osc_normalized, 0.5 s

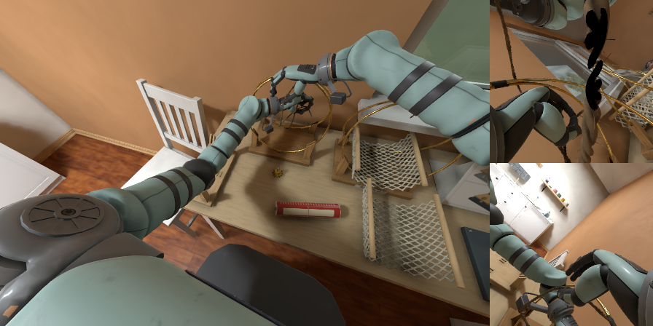R 549 125 1059, 2 41 -91, 8 91 41, 26, tips 13 20 104, 18 59 105, 3 59 106. L 669 45 954, 45 -70 -56, -28 48 -83, 0, tips 15 -33 91, 16 -43 92, 5 -38 53. Base. Head 24 49. Camera 132 32 1353, 50 27 -83, 40 -91 -5

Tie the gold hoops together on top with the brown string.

[-0.026, -0.025, 0.054, 0.000, 0.000, 0.000, 0.33, 0.000, 0.000, 0.000, 0.000, 0.000, 0.000, 0.000, 0.000, 0.000, 0.000, 0.000, 0.000, 0.000, 0.000, 0.000, 1.00, 0.000, 0.000, 0.000, 0.000, 0.000, 0.000, 0.000, 0.000, 0.000, 0.000, 0.000, 0.000, 0.000, 0.000]
